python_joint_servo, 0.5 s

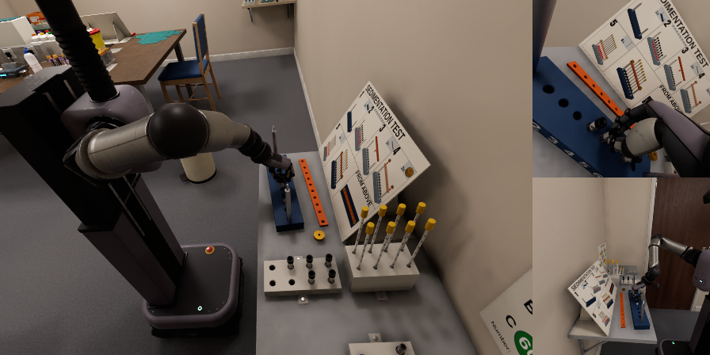R joints 118 24 48 119 -124 -57 109, 471 -13 870, 0 0 -100, 100 0 0, 8, tips 13 28 104, 20 48 106, 5 49 105, -9 37 46. Torso joints 737. Base. Camera 470 -620 1437, -6 74 -67, 100 -1 -9
arm.servo_j([2.064, 0.425, 0.833, 2.085, -2.169, -0.989, 1.895])
arm.gripper.move(0.008)
arm.move_thumb(0.013, 0.028, 0.104)
arm.move_index(0.020, 0.048, 0.106)
arm.move_middle(0.005, 0.049, 0.105)
arm.move_ring(-0.009, 0.037, 0.046)
torso.move(0.737)
base.move(0.000, 0.000, 0.000)

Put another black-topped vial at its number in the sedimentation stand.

arm.servo_j([2.047, 0.421, 0.825, 2.082, -2.194, -0.987, 1.911])
arm.gripper.move(0.000)
arm.move_thumb(0.016, 0.041, 0.100)
arm.move_index(0.018, 0.040, 0.103)
arm.move_middle(0.005, 0.043, 0.102)
arm.move_ring(-0.009, 0.036, 0.047)
